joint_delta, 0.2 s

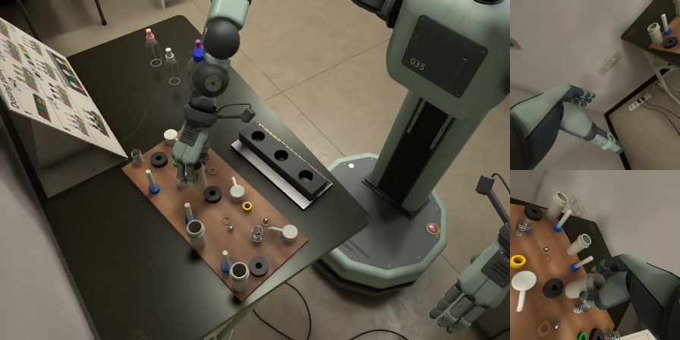R joints 122 39 45 94 35 0 -51, 595 -219 108, -1 -1 -100, 96 29 -1, 25, tips 13 20 104, 20 57 105, 5 58 105, -9 34 50. L joints 151 55 43 120 60 1 -31, 486 282 215, 0 0 -100, -100 0 0, 81, tips 13 10 103, 18 -89 104, 3 -89 105, -11 -90 102. Torso joints 631. Base. Camera 845 209 827, -39 -40 -83, -73 69 1

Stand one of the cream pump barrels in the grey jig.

R554578483616503510446485t501510497i499495499m500494498r500501498 B500500500
